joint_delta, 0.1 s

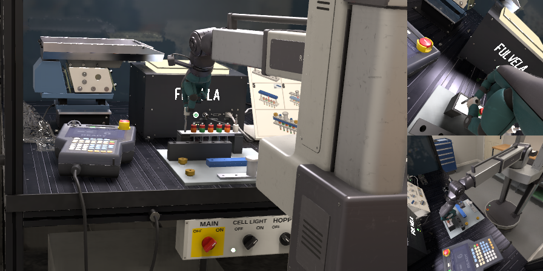R joints -11 87 224 -10 -56 20, 837 142 127, -7 2 -100, 99 -9 -8, 0, tips 18 35 104, 19 60 104, 7 33 70, -8 28 65, -16 31 56. Torso joints 673. Base. Camera -930 640 509, 93 -29 -23, -28 -96 6

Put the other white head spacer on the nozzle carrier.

R512503514541506428501t500505497i501493496m500499500r500500499l501500501 B500500500
